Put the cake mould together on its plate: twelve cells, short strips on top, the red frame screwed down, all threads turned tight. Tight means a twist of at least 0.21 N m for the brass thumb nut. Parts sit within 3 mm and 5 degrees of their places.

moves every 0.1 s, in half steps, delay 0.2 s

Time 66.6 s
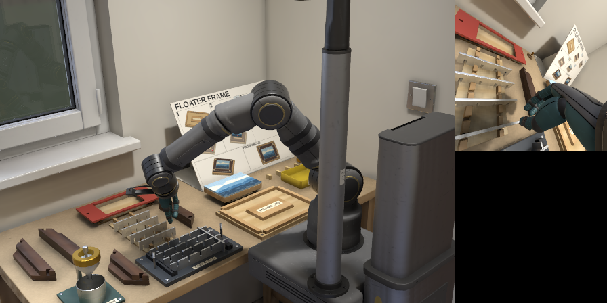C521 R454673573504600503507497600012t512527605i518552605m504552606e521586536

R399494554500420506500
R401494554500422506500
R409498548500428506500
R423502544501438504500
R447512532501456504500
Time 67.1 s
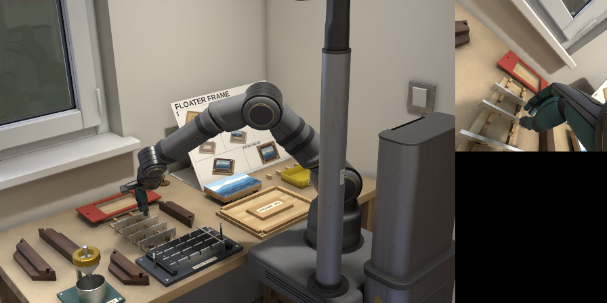C521 R435672583500600504456496590012t512527605i518552605m504552606e517589542

R467520520
R486520511499488502500
hold
R499504502
hold
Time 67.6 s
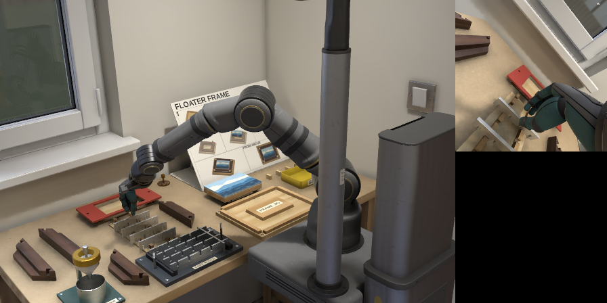C521 R426675588497600504436495577012t512527605i518552605m504552606e513592549

hold
R502506501
R502512499
R504520499499498502500
R502524499
R502522501
R501518502
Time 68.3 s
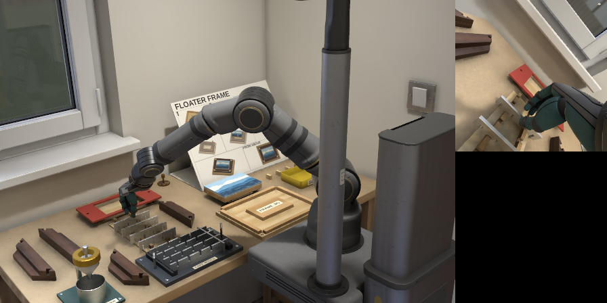C521 R426677588497600504436495576012t512527605i518552605m504552606e512593549

hold
hold
hold
R502500501t500504500i500498500m500497500
Rt500506500i500496500m500494500
